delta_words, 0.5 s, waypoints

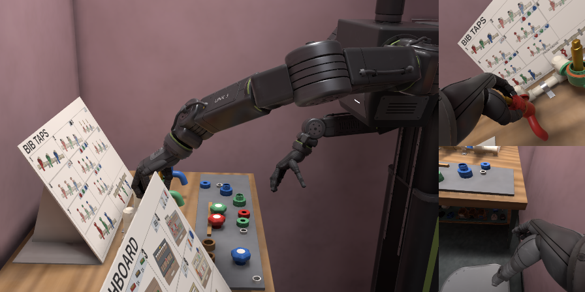R 231 595 1328, 8 84 -53, -88 31 36, 81, tips 13 -10 103, 18 89 104, 3 90 105, -11 90 102, -24 88 86. L -133 440 923, 0 100 0, 100 0 10, 26, tips 12 -20 104, 20 -58 105, 5 -59 105, -9 -36 47, -18 -35 42. Camera 570, 1 33 94, 100 -3 0

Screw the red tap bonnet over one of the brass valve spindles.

R right 0 L right 1 down 3 cw 47 close 15t505473490i498514495m500514494r500500500l500500500
